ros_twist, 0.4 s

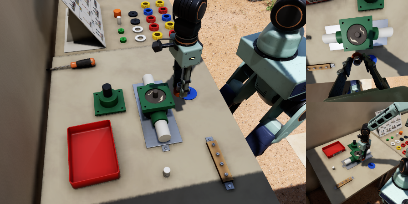R 393 -12 116, 0 0 -100, -5 -100 0, 40. Base. Camera 726 516 717, -27 -62 -74, -92 40 1

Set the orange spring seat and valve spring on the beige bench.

twist: {linear: {x: -0.030, y: 0.011, z: -0.173}, angular: {x: 0.00, y: 0.00, z: 0.00}}
gripper: {position: 0.031}
cmd_vel: {linear: {x: 0.000, y: 0.000}, angular: {z: 0.000}}
